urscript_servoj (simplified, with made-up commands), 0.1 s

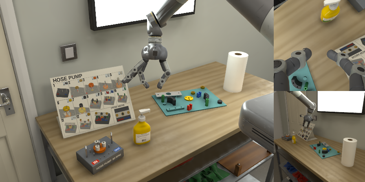R joints -29 47 -23 83 8 84 -88, 597 204 1033, -29 18 -94, 51 86 1, 33, tips 0 -29 176, 30 124 157, 0 27 178, -30 120 161. Torso joints 874. Base. Camera -307 716 1535, 80 -38 -46, -44 -90 -1
servoj([-0.5026, 0.8243, -0.3941, 1.4499, 0.1317, 1.4705, -1.5422])
rq_move(200)
set_thumb([0.000, -0.029, 0.176])
set_index([0.030, 0.124, 0.157])
set_middle([0.000, 0.027, 0.178])
set_ring([-0.030, 0.120, 0.161])
set_torso([0.874])
set_base([0.000, 0.000, 0.0000])

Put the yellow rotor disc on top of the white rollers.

servoj([-0.4166, 0.8360, -0.4194, 1.4427, 0.1615, 1.4846, -1.5271])
set_thumb([0.000, -0.029, 0.175])
set_middle([0.000, 0.026, 0.178])
set_ring([-0.030, 0.123, 0.158])
set_base([0.000, 0.000, -0.0005])
